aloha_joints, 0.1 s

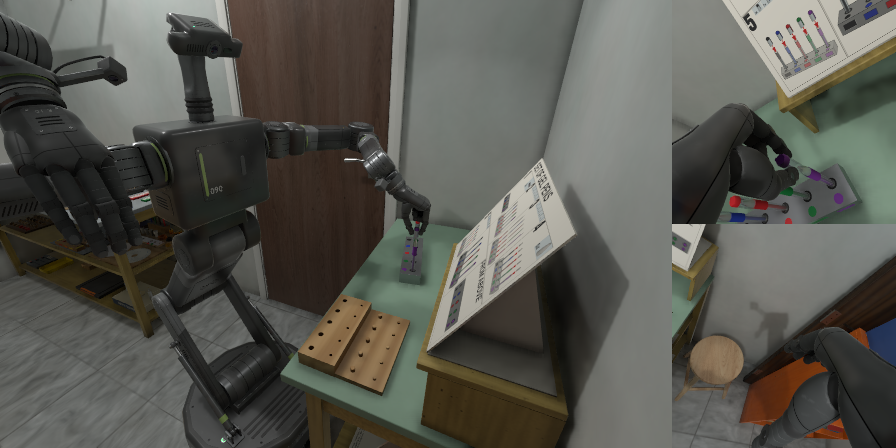R joints 108 80 -62 118 -90 98 -143, 370 -362 436, 0 0 -100, 100 0 0, 96, tips 15 -12 123, 21 106 124, 4 106 125, -13 107 122, -28 104 102. L joints 82 71 -89 120 42 -73 79, 472 339 175, 7 3 -100, -93 -37 -7, 2, tips 15 -35 125, 15 -60 126, 7 -44 65, -10 -42 58, -21 -41 53. Torso joints 299. Base. Camera 797 -464 589, -56 72 -42, 79 61 -2
[1.427, 1.234, -1.555, 2.090, 0.735, -1.274, 1.385, 0.02, 0.015, -0.035, 0.125, 0.015, -0.060, 0.126, 0.007, -0.044, 0.065, -0.010, -0.042, 0.058, -0.021, -0.041, 0.053, 1.879, 1.393, -1.081, 2.058, -1.568, 1.710, -2.491, 1.00, 0.015, -0.012, 0.123, 0.021, 0.106, 0.124, 0.004, 0.106, 0.125, -0.013, 0.107, 0.122, -0.028, 0.104, 0.102, 0.299, 0.000, 0.000, 0.000]

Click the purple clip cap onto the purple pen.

[1.392, 1.227, -1.566, 2.080, 0.694, -1.250, 1.410, 0.00, 0.016, -0.045, 0.122, 0.017, -0.051, 0.124, 0.007, -0.045, 0.065, -0.010, -0.042, 0.057, -0.021, -0.040, 0.053, 1.879, 1.393, -1.081, 2.058, -1.568, 1.710, -2.491, 1.00, 0.015, -0.012, 0.123, 0.021, 0.106, 0.124, 0.004, 0.106, 0.125, -0.013, 0.107, 0.122, -0.028, 0.104, 0.102, 0.299, 0.000, 0.000, 0.000]
